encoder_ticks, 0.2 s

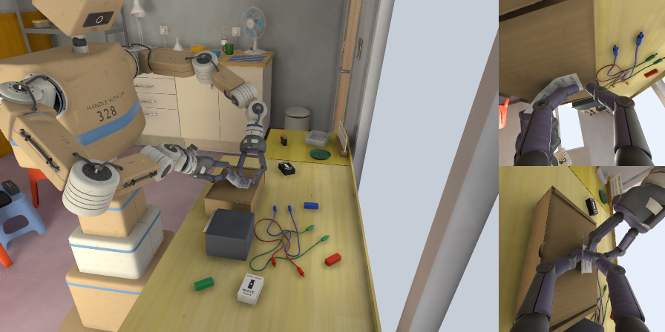R joints 66 32 -95 113 -9 -43 109, 458 -13 99, 62 59 -51, 66 -5 75, 0, tips 0 -5 145, 0 6 146. L joints 92 2 -122 48 -24 40 -34, 528 -12 85, 2 -64 -77, 96 -21 19, 10, tips 0 15 146, 0 -12 145. Torso joints 481. Base. Camera 671 -916 633, -14 87 -48, 99 16 0
2798,2414,968,3338,1950,1553,3292,0,0,-5,145,0,6,146,3098,2069,659,2592,1773,2507,1666,10,0,15,146,0,-12,145,481,0,0,2048

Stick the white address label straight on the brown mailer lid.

2801,2413,970,3338,1944,1553,3297,0,0,-2,144,0,0,144,3094,2068,656,2590,1773,2505,1664,16,0,15,146,0,-17,148,481,0,0,2048
